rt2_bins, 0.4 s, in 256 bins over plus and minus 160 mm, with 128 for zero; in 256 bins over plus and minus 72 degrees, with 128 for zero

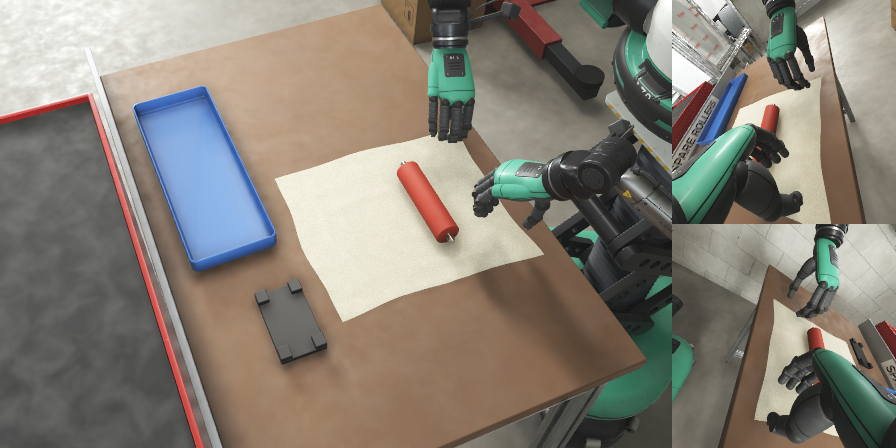R 407 -135 40, 0 1 -100, 31 95 1, 39, tips 15 20 125, 21 74 125, 4 74 125, -12 75 122, -28 77 109. L 427 86 59, 1 -1 -100, -49 87 -2, 47, tips 15 -16 125, 21 -78 125, 4 -78 125, -12 -78 122, -27 -80 109. Base. Camera 943 646 948, -23 -57 -79, -93 37 0

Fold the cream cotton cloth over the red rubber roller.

0 128 137 123 128 128 128 149 128 128 128 128 128 128 128 128 128 128 128 128 128 128 128 114 143 111 128 128 113 188 128 124 127 128 133 128 128 132 127 128 129 128 128 129 128 128 128 128
